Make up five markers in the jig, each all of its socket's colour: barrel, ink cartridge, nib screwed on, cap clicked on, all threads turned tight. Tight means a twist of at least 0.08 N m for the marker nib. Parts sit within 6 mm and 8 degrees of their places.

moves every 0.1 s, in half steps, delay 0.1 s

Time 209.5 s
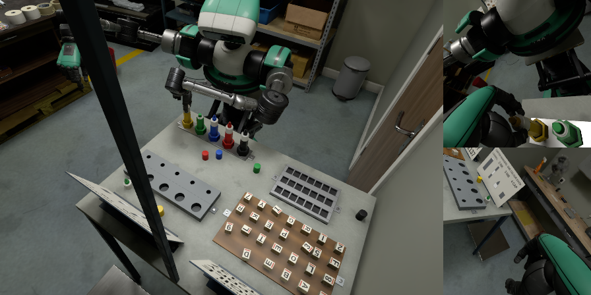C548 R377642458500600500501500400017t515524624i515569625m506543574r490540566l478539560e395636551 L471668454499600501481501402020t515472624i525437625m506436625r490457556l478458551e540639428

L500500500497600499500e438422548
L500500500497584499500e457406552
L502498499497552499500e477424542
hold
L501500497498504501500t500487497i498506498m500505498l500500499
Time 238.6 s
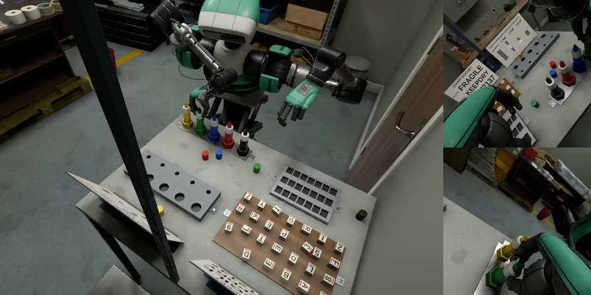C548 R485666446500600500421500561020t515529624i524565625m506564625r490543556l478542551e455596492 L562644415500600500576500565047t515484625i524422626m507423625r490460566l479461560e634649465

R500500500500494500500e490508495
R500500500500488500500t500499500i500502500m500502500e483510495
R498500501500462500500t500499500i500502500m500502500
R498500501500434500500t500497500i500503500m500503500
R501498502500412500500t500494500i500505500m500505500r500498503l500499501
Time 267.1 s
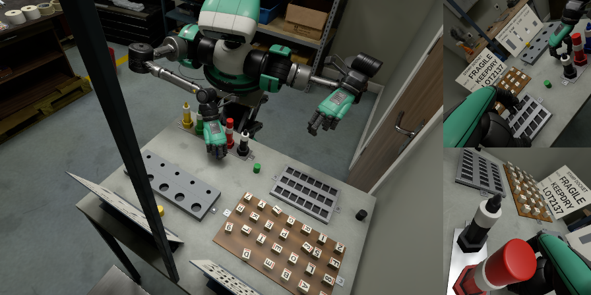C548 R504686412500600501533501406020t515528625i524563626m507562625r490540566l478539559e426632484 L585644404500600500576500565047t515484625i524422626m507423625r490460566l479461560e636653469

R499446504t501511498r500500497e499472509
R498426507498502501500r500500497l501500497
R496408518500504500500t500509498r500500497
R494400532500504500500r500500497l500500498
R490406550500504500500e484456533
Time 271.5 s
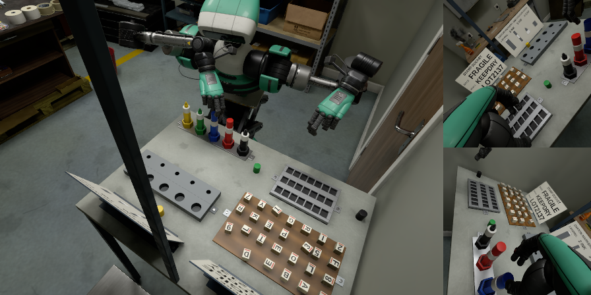C548 R503649433503600499533498406038t514520625i524572626m506573626r490542559l478539553e421617495 L585644404500600500576500565047t515484625i524422626m507423625r490460566l479461560e636653469

R575492426501478502500i500502500r500501503l500500502e576502439
R578504427498480501500r500500502l500500502e578512440
R576516428498480501500r500500502e580522444
R572526429498482501500l500500502e582526449
R569544433498482501500r500499501e578522461
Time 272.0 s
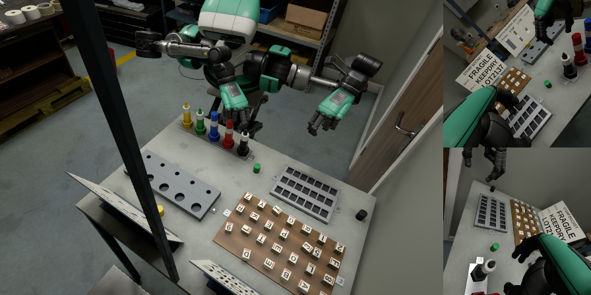C548 R523650414502600501551500414042t515518624i524575626m506575625r490541564l478539557e443620479 L585644404500600500576500565047t515484625i524422626m507423625r490460566l479461560e636653469

R564556436498482501500r500499501l500500502e576518470
R555570446498482501500r500499501e566532472
R546582456497482499500l501500501e550550474
R533588467497482499500
R520586478498484501500 L498498501
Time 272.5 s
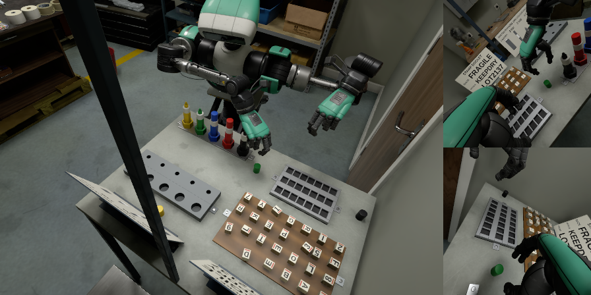C548 R538667399501600501565500424042t515518624i524576626m506575625r490540566l479539560e459630472 L585644404500600500576500565047t515484625i524422626m507423625r490460566l479461560e636653469

R509574490498490501500
R503548497498494501500
R500522500
R498506501500498500500
hold
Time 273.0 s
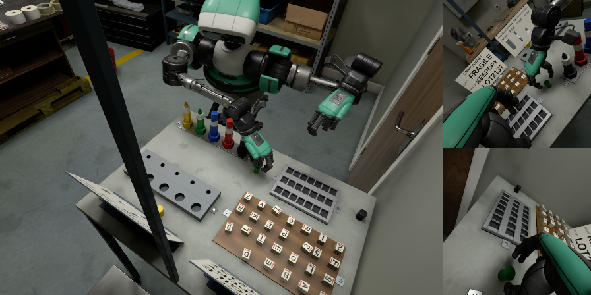C548 R540680397500600501570500429042t515518624i524576626m506575625r490540566l479539560e460636470 L585644404500600500576500565047t515484625i524422626m507423625r490460566l479461560e636653469

hold
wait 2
R500508500t500504500i500494500m500496500
R498514501
R499520503t500504500i500494499m500496500
R500520500t500504500i500494500m500496500
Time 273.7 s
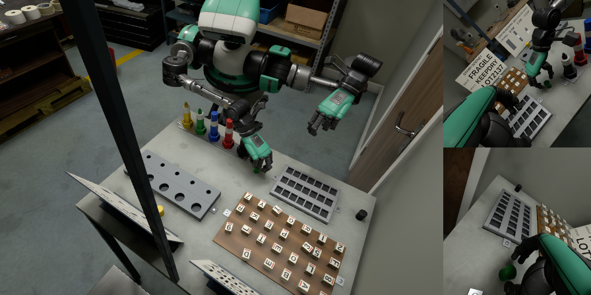C548 R540682397500600501570500429035t515521624i524570626m506572625r490540566l479539560e460638470 L585644404500600500576500565047t515484625i524422626m507423625r490460566l479461560e636653469

R500516500i500495500m500496500
R500512500t499503500i500496500m500496500
Rt499503500i500495500m500496500
Rt500504500i500495500m500496500
Rt500504500i500495500m500496500
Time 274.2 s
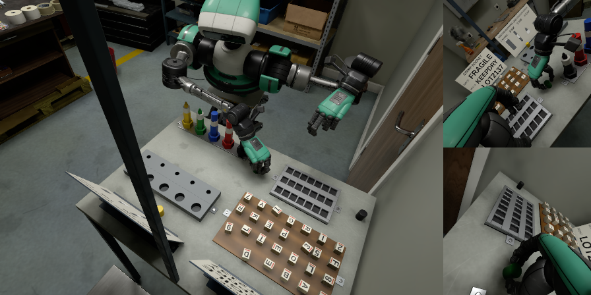C548 R540686397500600501570500429024t515526624i524563625m506566625r490540566l479539560e460639470 L585644404500600500576500565047t515484625i524422626m507423625r490460566l479461560e636653469

R500496500t500499500i500499500m500496500
R500486500m500495500
R499472503500502500500t500501500i499498500m501500500
R496446506500508500500t501508499i499496499m500500499
R492420507500512500500t501513497i499494498m500498498r500500497l500500498
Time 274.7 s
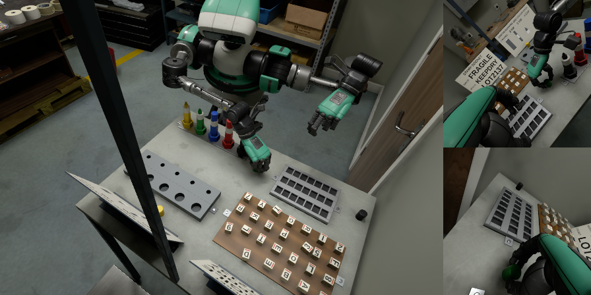C548 R539680397501600501568500427021t515526624i524561626m507562625r490540566l479539560e459636470 L585644404500600500576500565047t515484625i524422626m507423625r490460566l479461560e636653469

R483406517500516500500t501514497i499493498m499495498
R472402527500520500500t501512497r500500497l501500497e470438522
R455406540500522500500r500500497
R446416549500522500500t502511497i499492497m500495498r500500497l501501497
R436432559500520500500r500500497
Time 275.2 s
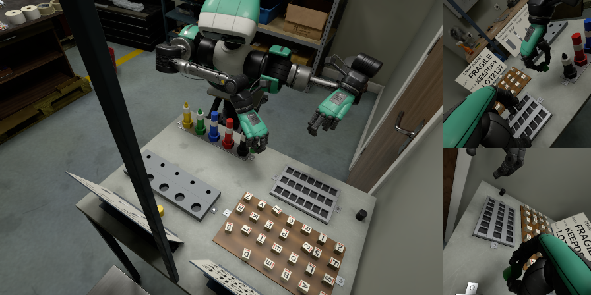C548 R532658404501600500556500417018t514528624i524560626m506562625r490540562l479539556e450622476 L585644404500600500576500564047t515484625i524422626m507423625r490460566l479461560e636653469

R428446566502520499500e423458547
R421458571503522501500i498494498r500501497l500500498e422462554
R419468571503522501500e425470557
R418482574503522501500e422482562
R416492575503522501500i499493498r499501498l500501498e424490566
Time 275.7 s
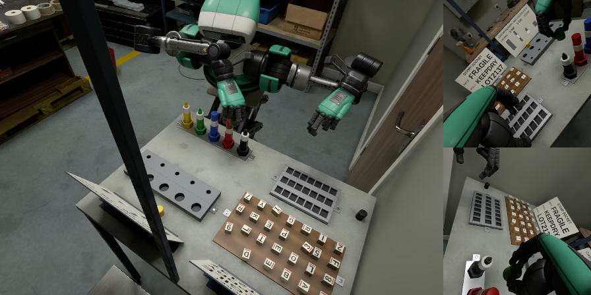C548 R512646422500600499539499408018t514528624i524560625m506562625r491541558l479540553e429613491 L585644404500600500576500564047t515484625i524422626m507423625r490460566l479461560e636653469

R414498575503522501500e427496569
R416504575502522499500e431500574
R421514571502522499500t503511498r500502499l500501499
R428524564503524501500
R447528547503522501500
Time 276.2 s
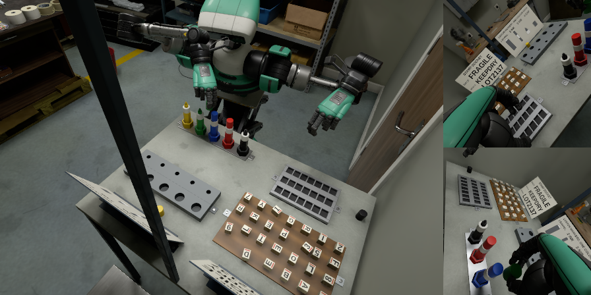C548 R491647441501600499519499402018t515528624i524560626m506562625r490543556l478542551e411614510 L585644404500600500576500564047t515484625i524422626m507423625r490460566l479461560e636653469

R470526528503518501500
R487516511503510501500
R495506504
hold
R500500500
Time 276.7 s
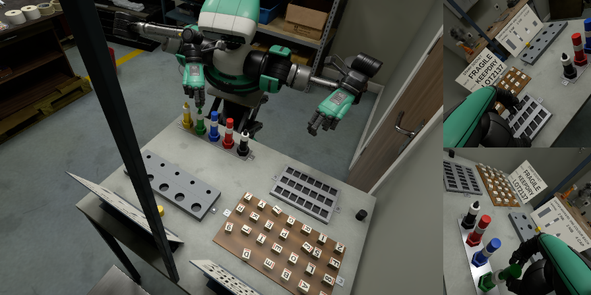C548 R485652446500600500508500400018t515528624i524560626m506562625r490543556l478542551e409615513 L585644404500600500576500565047t515484625i524422626m507423625r490460566l479461560e636653469

hold
R499504498500500494500
R499508496502500489500
R499514496
R499518498
R501522502
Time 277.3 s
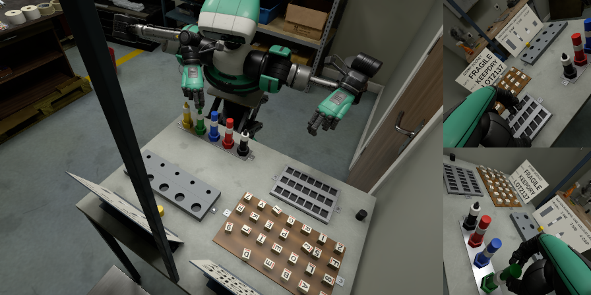C548 R485654445505600501508501400018t515528624i524560626m506562625r490543556l478542551e407618513 L585644404500600500576500564047t515484625i524422626m507423625r490460566l479461560e636653469

R501524502499500498500e495506504
R501522502e499502503
R498514501
R500506500
hold
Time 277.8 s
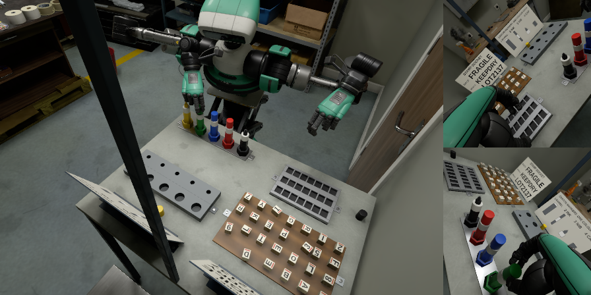C548 R485659446506600501508500400018t515528624i524560626m506562625r490543556l478542551e406619514 L585644404500600500576500565047t515484625i524422626m507423625r490460566l479461560e636653469

R500500500t501512497m500496499
hold
hold
hold
Rt501506499i499496499m500498499 L505494492497498497500t500496500i500503500m500502500
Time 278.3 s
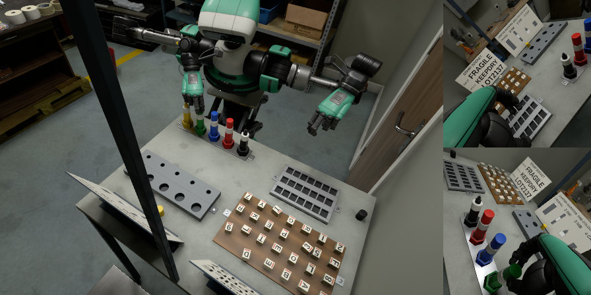C548 R485659445506600501508500400018t514528624i524560626m506562625r490543556l478542551e406619514 L585644404500600500576500565047t515484625i524422626m507423625r490460566l479461560e636653469

R500498500t501500500i500500501m500499500 L514490480494496494500t500487498i499507499m499506499r500500498l500500498
R500494500t500499500i500501500m500501500 L527498458490496491500t500495499i500503499m500502499r500500499l500500499
R500490500t500499500i500502500m500502500 L538512442490494489500t500502500i500499500m500499500r500500501l500500501
R500480500t500498500i500502499m500503500 L547526430490494489500m500498501r500500501l500500501
R497468503t500497500i500503500m500503500 L551532424488494490500
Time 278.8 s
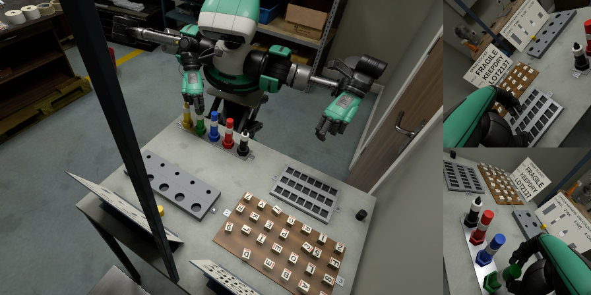C548 R485658446506600501508501400022t514526625i524562626m506564625r490543556l478542551e407618514 L592644394507600494574499568039t515479624i524426625m506425625r490460566l479461560e635651467

R485452512501502502500t500493500i500511500m500508500r500498504l500499503 L551538424488494491500
R468444522499504504500t500492500i500512500m500510500 L550540427488494491500
R447446536499504504500t501495500r500498507l501498506 L550544427490494491500
R430454547499504504500l500499503e473508572 L548546427490494489500
R420466554501506504500i499501500r500500504e470518581 L546550428488496490500
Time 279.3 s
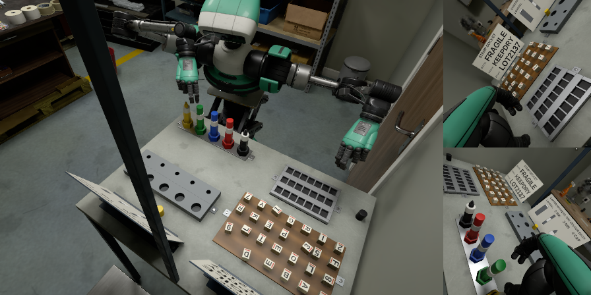C548 R474644453503600500505500400042t515518625i524575626m506575625r490540562l478540556e403618525 L607657372517598486570499572041t515481624i524425626m506425625r490460566l479461560e634649465

R416476556501506504500r500500502l500500502e470530583 L545554431488496490500
R420488554501504504500t500501500r500500502e475536579 L545560435490494489500
R428498549501504504500r500500502 L542564438490494489500
R447508536501504504500l501500502 L536568447488494491500
R470514522 L527570458488494491500
